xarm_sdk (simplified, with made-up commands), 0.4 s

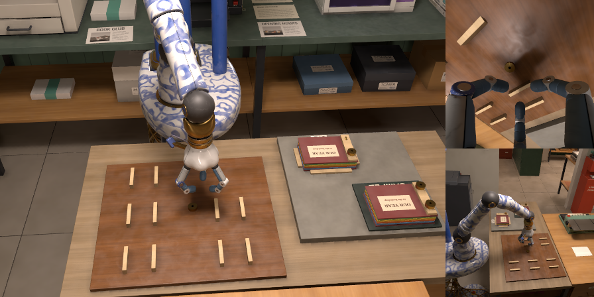R 517 18 83, 4 1 -100, -35 94 -1, 40, tips 0 -28 132, 24 13 133, -24 14 133. Base. Camera 1400 -70 995, -74 12 -66, 16 99 0
arm.set_servo_cartesian([517.5, 17.7, 83.2, -179.5, 2.5, -159.2])
arm.set_gripper_position(238)
arm.move_thumb(0.0, -27.9, 132.4)
arm.move_index(24.5, 13.5, 132.9)
arm.move_middle(-23.9, 14.4, 132.9)
base.move(0.0, 0.0, 0.0)

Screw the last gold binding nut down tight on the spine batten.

arm.set_servo_cartesian([523.4, -13.8, 64.4, -179.7, 0.1, -155.0])
arm.set_gripper_position(239)
arm.move_thumb(0.0, -27.2, 132.0)
arm.move_index(25.3, 13.5, 132.9)
arm.move_middle(-23.2, 14.7, 132.7)
base.move(-0.1, -0.1, 0.0)
